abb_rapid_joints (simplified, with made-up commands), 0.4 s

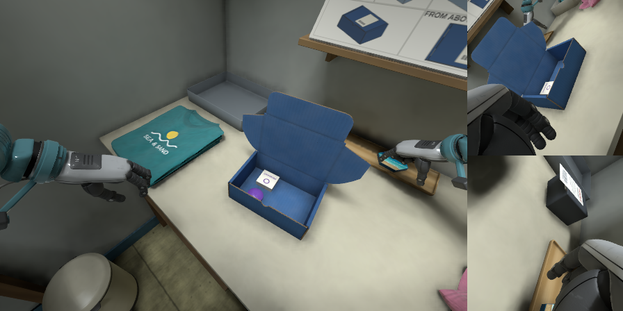R joints 79 79 -85 91 87 -40 -26, 523 -483 878, 9 -25 -96, 84 54 -6, 65, tips 15 -8 124, 15 101 125, 6 43 74. L joints 28 62 -12 135 86 -73 -20, 385 214 969, 13 -6 -99, -36 93 -10, 27, tips 15 -26 124, 21 -68 126, 4 -68 125. Torso joints 273. Base. Head 0 47. Camera 161 0 1328, 68 0 -73, 0 -100 0
T_ROB_R: MoveAbsJ [79.5,79.0,-85.0,90.7,86.6,-39.8,-26.4], v10, fine, tool0;
T_ROB_R: g_MoveTo 64.7;
T_ROB_R: Set_thumb [14.8,-7.6,124.4];
T_ROB_R: Set_index [14.6,101.2,124.8];
T_ROB_R: Set_middle [6.3,43.2,74.4];
T_ROB_L: MoveAbsJ [28.0,61.9,-11.7,134.8,85.8,-72.8,-20.2], v10, fine, tool0;
T_ROB_L: g_MoveTo 27.5;
T_ROB_L: Set_thumb [14.6,-25.5,123.9];
T_ROB_L: Set_index [21.5,-68.1,125.5];
T_ROB_L: Set_middle [3.8,-67.9,125.2];
Set_torso [273.2];
Set_base [0.0,0.0,0.0];
Set_head [-0.1,47.1];

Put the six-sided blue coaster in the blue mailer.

T_ROB_R: MoveAbsJ [78.8,68.7,-84.7,77.8,63.7,-37.9,-2.7], v200, fine, tool0;
T_ROB_R: Set_middle [6.3,43.2,73.8];
T_ROB_L: g_MoveTo 27.9;
T_ROB_L: Set_thumb [14.7,-24.7,124.2];
T_ROB_L: Set_index [21.4,-68.0,125.5];
T_ROB_L: Set_middle [3.8,-68.1,125.2];
Set_base [0.1,0.2,0.0];
